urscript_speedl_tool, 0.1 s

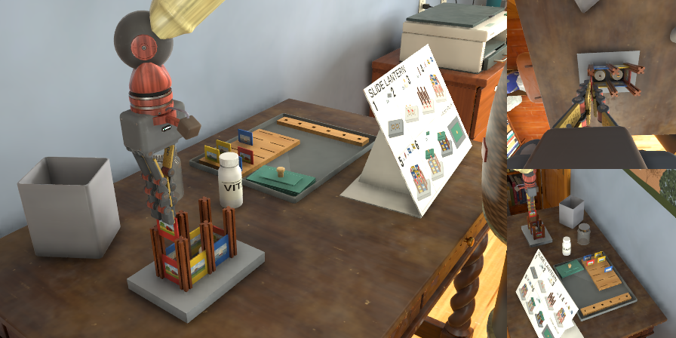R -159 455 761, 0 100 0, 62 0 78, 2. Base. Camera 629, -1 45 89, 100 3 0

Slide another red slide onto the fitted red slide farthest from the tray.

speedl(in_tool([0.000, 0.003, 0.073, 0.00, 0.00, 0.00]), a=5)
rq_move(255)
set_base([0.000, 0.000, 0.00])
